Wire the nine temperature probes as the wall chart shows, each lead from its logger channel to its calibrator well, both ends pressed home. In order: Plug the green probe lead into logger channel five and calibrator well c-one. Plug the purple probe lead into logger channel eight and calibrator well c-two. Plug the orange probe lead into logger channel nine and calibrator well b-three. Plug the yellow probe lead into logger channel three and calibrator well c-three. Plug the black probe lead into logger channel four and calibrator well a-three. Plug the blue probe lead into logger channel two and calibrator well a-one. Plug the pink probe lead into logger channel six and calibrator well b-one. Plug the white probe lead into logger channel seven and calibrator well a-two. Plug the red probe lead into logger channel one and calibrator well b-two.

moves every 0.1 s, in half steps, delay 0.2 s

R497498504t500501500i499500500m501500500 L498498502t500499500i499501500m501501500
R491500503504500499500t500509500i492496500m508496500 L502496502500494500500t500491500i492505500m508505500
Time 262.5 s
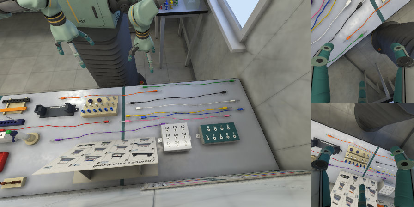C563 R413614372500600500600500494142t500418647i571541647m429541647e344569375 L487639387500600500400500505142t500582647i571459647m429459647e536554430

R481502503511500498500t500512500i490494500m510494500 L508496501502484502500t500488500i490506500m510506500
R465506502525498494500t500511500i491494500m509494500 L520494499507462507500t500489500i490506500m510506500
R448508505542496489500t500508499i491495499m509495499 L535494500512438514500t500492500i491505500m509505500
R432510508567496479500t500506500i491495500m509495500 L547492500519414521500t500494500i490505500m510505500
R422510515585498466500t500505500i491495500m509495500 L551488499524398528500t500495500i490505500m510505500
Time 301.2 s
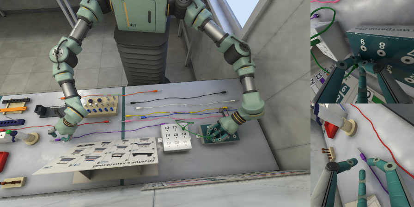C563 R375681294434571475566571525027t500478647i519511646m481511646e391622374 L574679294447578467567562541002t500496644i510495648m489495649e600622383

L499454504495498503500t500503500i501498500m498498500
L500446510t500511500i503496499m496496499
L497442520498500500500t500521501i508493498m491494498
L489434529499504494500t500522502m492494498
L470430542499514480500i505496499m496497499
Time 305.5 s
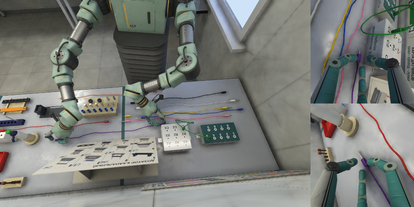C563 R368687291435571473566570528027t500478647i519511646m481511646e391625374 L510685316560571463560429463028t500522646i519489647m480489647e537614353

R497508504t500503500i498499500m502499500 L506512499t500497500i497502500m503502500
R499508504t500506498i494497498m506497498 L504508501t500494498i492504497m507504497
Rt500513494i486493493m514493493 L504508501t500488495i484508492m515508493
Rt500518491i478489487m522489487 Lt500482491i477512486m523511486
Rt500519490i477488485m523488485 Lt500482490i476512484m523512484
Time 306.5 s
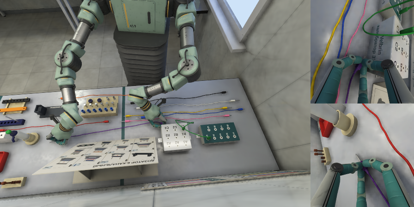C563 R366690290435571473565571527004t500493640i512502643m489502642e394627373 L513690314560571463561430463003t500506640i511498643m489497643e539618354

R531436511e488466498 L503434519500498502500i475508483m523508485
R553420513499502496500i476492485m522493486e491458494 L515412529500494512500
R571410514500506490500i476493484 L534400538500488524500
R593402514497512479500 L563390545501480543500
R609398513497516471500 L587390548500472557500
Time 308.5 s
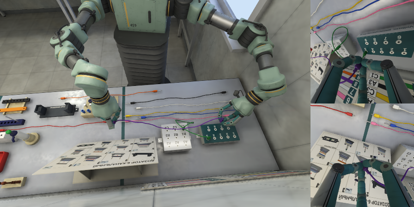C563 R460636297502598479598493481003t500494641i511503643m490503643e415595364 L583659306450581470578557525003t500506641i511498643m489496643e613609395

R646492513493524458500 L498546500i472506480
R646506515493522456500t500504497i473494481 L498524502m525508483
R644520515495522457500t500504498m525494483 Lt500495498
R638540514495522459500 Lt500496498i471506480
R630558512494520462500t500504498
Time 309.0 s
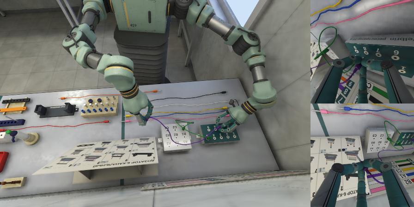C563 R494633300528592472586463465003t500494641i511503643m490503643e427596363 L584674304447578469574561527003t500506641i511497643m489496643e610616393

R605580512495516469500
R580592510496512477500i472494481 L497496504i471506479
R550592507t500503498
R528582505i472494480 Lm526508483
R511562504
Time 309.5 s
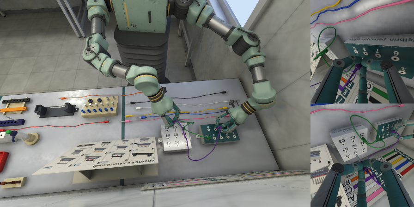C563 R521647301547581464567441455003t500494641i511503643m490503643e438612364 L584674304447579469574561527003t500506641i511497643m489496643e610616393

R503546505t500503499
R499522504498500500500 Lt500497498
Li470506478
R495498503 Lm526507482
Ri471494479m526494482 Lt500497499
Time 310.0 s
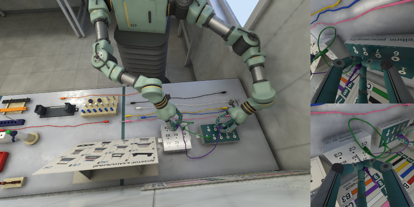C563 R526662302548579463565439455003t500494641i511503643m490503643e441621367 L584674304447579469574561527003t500506641i511497643m489496643e610616393

Rt500502499
hold
hold
L495496503
R495496503 L493494503t500498499i469506478m527507482
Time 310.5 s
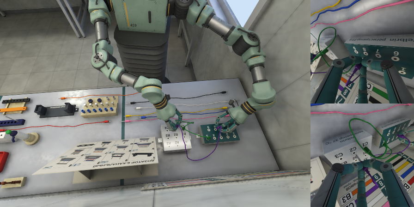C563 R526662302548579462565439455003t500494641i511503643m490503643e441621367 L584674304447579469574561527003t500506641i511497643m489496643e610616393

Li469506477
Rt500501499
L497496504i469505478
Rt500501500m527494482
Ri471495479
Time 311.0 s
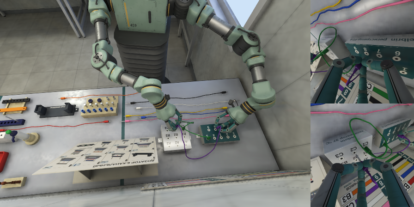C563 R525662301548579462565439455003t500494641i511503643m490503643e441621367 L584674304447579469574561527003t500507641i511497643m489496643e610616393

R497498504 L499498506
R497502508 L502502513
R497506508m527494481 L502506513t500499500
R497506506 L501508508
R500506502t500501500 L495508503
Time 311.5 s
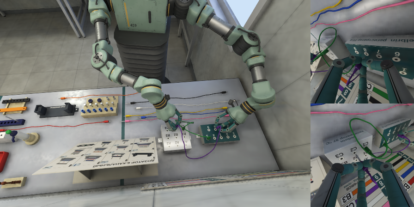C563 R525662302548579462565439455003t500493641i511503643m490503643e441621367 L584674305447579469574561527003t500507641i511497643m489496643e610616394

R500508498 L494508499
R500508500 L496508499
R498510502 L498508500i469505477
R497508504i470495479 L497506504
Rt501500500m527495481 L497504504m526506483
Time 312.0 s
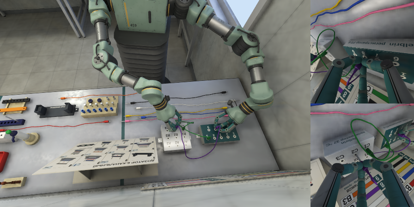C563 R526665301548579462565439455003t500493642i511503643m490503643e441622367 L584677305447579469574561527003t500507641i511497643m489496643e610617394

Li470505478
Ri471496479m527495482
hold
Lt500500501
L497504504i469505478
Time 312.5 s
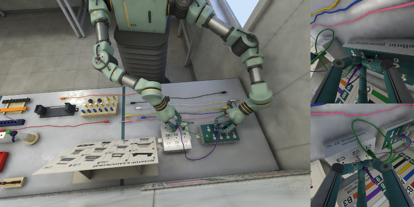C563 R525666301548579462565439455003t500493641i511503643m490503643e441623367 L584678305447578468574562527003t500506641i511497643m489496643e610618393

Rt500499501 L499508504
Ri470496479 L499514504i470505478
L499516504
Rm527496482 L499514504m527506483
Lm527505483
L497506504m526505484
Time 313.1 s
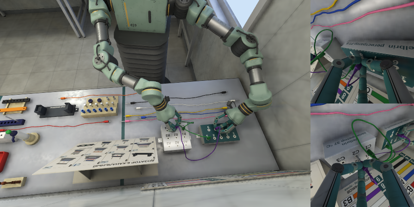C563 R525666302548579462565439455004t500493642i511503643m490503643e441623367 L584679305446578468574562527003t500506642i510496643m489496643e609619393

L495500503
L495496503i485505491m513504493
Li499500500m501500500
Lt500501500i501499500m499499500
Lt500503500i502498500m498498500
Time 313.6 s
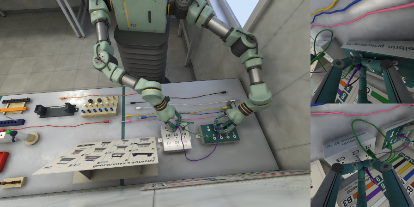C563 R526666301548579462565439455004t500493642i511503643m490503643e442623367 L584679305447578468574562527004t500506642i510496644m489496643e609619393

Lt500504500i502498500m498498500
Lt500504500i502498500
Lm499499500
R497496504 Lt500503501i500499500
Ri471496479 L499488504504500503500t500503502e493490485
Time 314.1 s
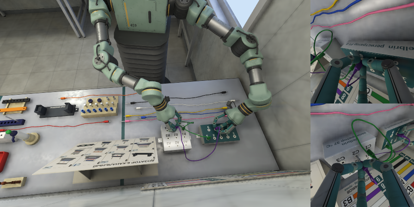C563 R525666301548579462565439455004t500493642i511503643m490503643e441623367 L584679305447579469574561527010t500509641i514494644m485494644e609619393

L502472502513500506500t500504502e482484473
L506458503515500507500t500505505i500499502m500498503e481482466
L504452503511500504500
Rm527497482 L501462504t500501503i499500502
Rt500499501 L499476504t500499501i498501501m503501501
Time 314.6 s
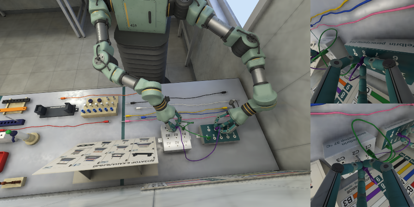C563 R525666301548579462565439455004t500493642i511503643m490503643e441623367 L585675305444579474572562532016t500514645i514492645m484492645e608616391

Lt500500501i499500500
Lt500491496i490506494m512506494
Lt500497500i497501500m503502500
Lt500495500i498501501m504502500
Li501499503
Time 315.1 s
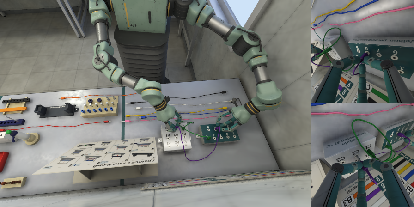C563 R525666301548579462565439455004t500492642i511503643m490503643e441623367 L585671305444579475572561532005t500510645i509495644m491495645e608614390

Lt500496501i498501501m503501501
Lt500496500i496502500m504502500
Lt500495500i496503500m504502500
L499502504t500494500i500501500m500500499
L501510504t500494499i500500499
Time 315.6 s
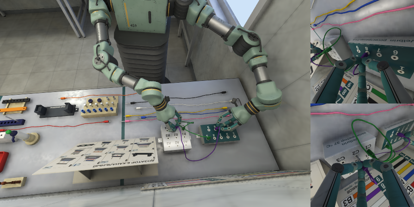C563 R525666301548579462565439455004t500492642i511503643m490503643e441623367 L585671305444579475572561532001t500507647i509495647m492495647e608614390

R497502504 L501518504t500492496i490506495m510506495
R497510504 L499520504
R497518504 L499522504
R497522504 L499530504m510507495
R498524502i471496480m527497483 L497536504
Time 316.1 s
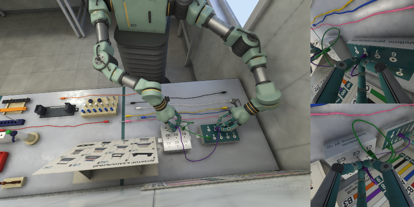C563 R525667302548579462565439455004t500492642i511503643m490504643e441624367 L586673305444578474572562532000t500501646i508494647m492494647e608615390

R498526502 L497542504t500497498
R498528502 L495540503i490508494
R498532502 L495548503
R498530500t500511492i479489485m521489485 L493550503
hold
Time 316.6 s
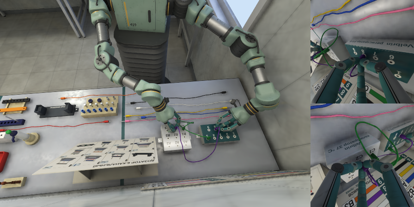C563 R525671302548579462565438456006t500492643i510505643m489506643e442627368 L586675306443577472570564531001t500501645i509491648m492491648e607617390

hold
Rt500504497m522490485 L491544503t500501500i491510496m507511496
R498512500t500503498i478490484 Lt500500499i490511495m508511495
Rm523491485 Lt500499499i488513494m510513494
R498500498500500500500t500503499 L500498498500500500500t500498499
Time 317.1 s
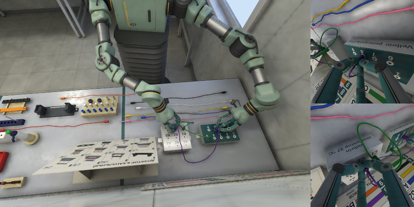C563 R525673302548579462565438456001t500497638i510504643m489504643e443628369 L587676306442576472570565531004t500500645i511488648m492488648e607618389

Rt500504498i479490486m522490486 Lt500497499i486508493m515509492
Rt500505497m521490486 Lt500496498i484506492m516507492
R496502499m521491487 L496488499t500495497i484505492m515506492
Li483505491m515506491
R497496504 Lt500499499i489502495m510503495
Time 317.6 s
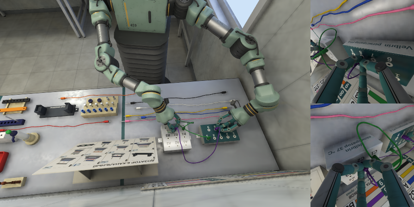C563 R525673302548579462565438455002t500496639i511503643m489503643e441628369 L587677305442576473570564531000t500501645i511498648m490497648e607618390

Lt500501500i491500496m507502496
Rt500507496m521492486 Lm507501497
Li491500496
R497496504
Lt500501500
hold
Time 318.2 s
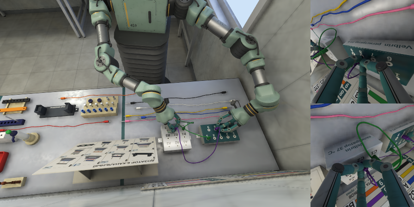C563 R525673302548579462565439455002t500496639i511503643m489503643e441628368 L587677305442577473570564531000t500502645i512498648m490496648e607618390

Lm507501497
Rt500506496i482493488m518493488 Li492501497
R498500502t500503499i492497496m508497496 L498492502t500504500i495499497m503499497
R498502500t500499500i501500500m499500500 L498490502t500513502i502495499m496494499
Rt500498500i501501500m499501500 L498490502t500520501i508491499m490491499
Rt500496500i502501500m498501500 Lt500519502i509491500m489491501
R496492501i501501500m498501500 Li508491500m491495500
R493480507m498501500 Lt500504500i504495500m496498500
R482462513m499501500 Li501498500
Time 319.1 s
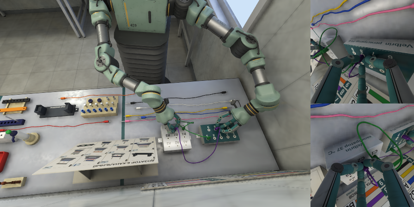C563 R525673302548579462565438455005t500495639i513504644m487503643e441628369 L587676305442576472570564531017t500517646i515494646m485491647e608618390

R470450523i500501499 Lt500499501i499500500m500501500
R448444534501498504500 Lt500499501i499501500m501501500
R427444544503496509500t500495503i502502501m498502501
R405452555503492517500t500491505i503504502m497504502 L499488506
R390460562506486525500t500490506i503504503m496505503 L499476508t500499500m501501500
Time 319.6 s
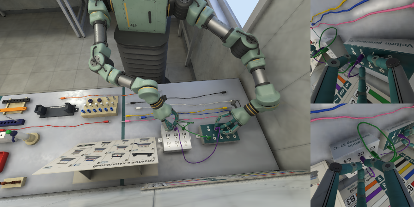C563 R521666305548579462565439456010t500492639i514505643m486504643e434625367 L587676305442576472570565531031t500523646i520488647m479488647e608618390

R377470568508482534500t500492504i503504502m497505502 L497458518
R372478569509480540500t500495502 L491446529
R370488569509480542500t500497501m499502501 L476438547501500494500
R369494567509480542500t500498501 L455436563505502485500
R369500563509480542500 L430444577509504471500
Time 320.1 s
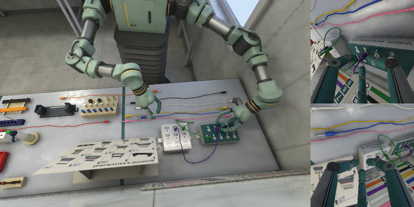C563 R496658318535588469580455461024t500480646i518510646m482510646e412616366 L587670307442577472570564531028t500522647i519488647m481489647e611615394

R370504561509480542500 L410456588513508458500
R368508558511480542500 L393470591517510448500
R366510556511480542500 L382482593520510445500
R365512554511480542500 L377492590520508443500
R365514552509480542500 L373500588518508442500e442472403
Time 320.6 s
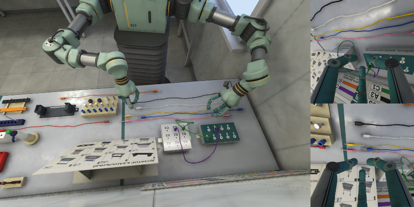C563 R467659332509597478595485472027t500478647i518510646m481511647e395605369 L572660324461590480584544532028t500522647i519488647m481489647e617606403

R364514549509480544500 L370506583518508440500
R364516549511480544500 L368510581518508440500
R362516545511480542500e448488532 L367514574520508441500
R361518543509480542500e445498537 L366516570520508443500
R361522541509480542500e443506539 L363520566518508442500
